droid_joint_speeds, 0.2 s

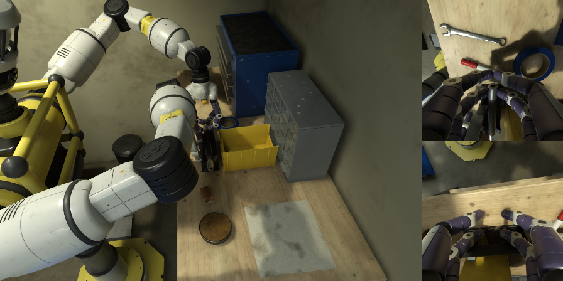R joints 106 -1 -100 93 96 -83 15, 600 132 31, 17 -5 -98, 22 98 -2, 44, tips 29 -35 235, 29 35 234, -29 33 234, -29 -36 235. L joints 124 40 -126 102 -61 68 43, 682 284 60, -1 -14 -99, 99 -11 0, 0, tips 29 13 230, 29 -9 229, -29 -24 234, -29 24 234. Torso joints 589. Camera 562 -723 883, 10 73 -68, 98 -20 -6

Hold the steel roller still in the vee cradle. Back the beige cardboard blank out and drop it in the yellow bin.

[-0.01, -0.02, 0.00, -0.03, 0.00, 0.00, -0.01, 0.78, 0.000, 0.000, 0.000, 0.000, 0.000, 0.000, 0.000, 0.000, 0.000, 0.000, 0.000, 0.000, 0.00, 0.00, 0.00, 0.00, 0.00, 0.00, 0.00, 1.00, 0.000, 0.028, 0.013, 0.000, -0.039, 0.017, 0.000, -0.039, 0.023, 0.000, 0.038, 0.024, 0.000]
